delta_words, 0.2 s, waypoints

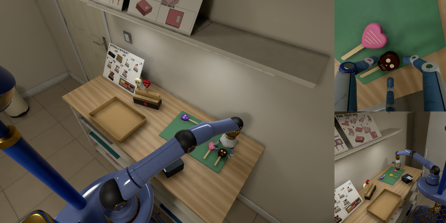R 337 979 584, 0 100 1, 99 0 -14, 64, tips 0 -40 146, 35 20 147, -34 20 147. Base. Camera 1026, 0 74 68, 100 1 0

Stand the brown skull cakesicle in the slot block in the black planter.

R left 2 down 5 away 1 tipaway 0 open 1t500500500i500500500m500500500 B500500500
